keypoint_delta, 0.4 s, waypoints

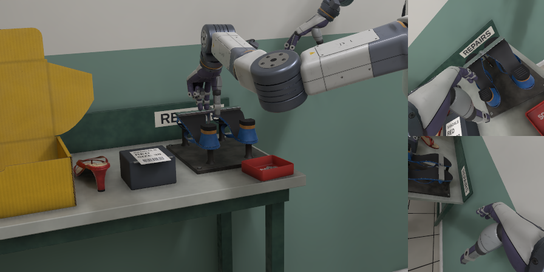R 320 245 1830, 0 100 0, -97 0 23, 96, tips 15 -12 123, 21 106 124, 4 106 125, -13 107 122, -28 104 102. L 5 328 1485, 0 100 0, 36 0 -93, 84, tips 15 3 125, 24 -96 126, 7 -96 125, -10 -41 64, -21 -39 58. Base. Camera 494, -1 26 97, 100 3 0

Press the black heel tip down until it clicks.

R500500499 L520446446503499496499500505t500501500i500499500m500499500r500500502l500500501
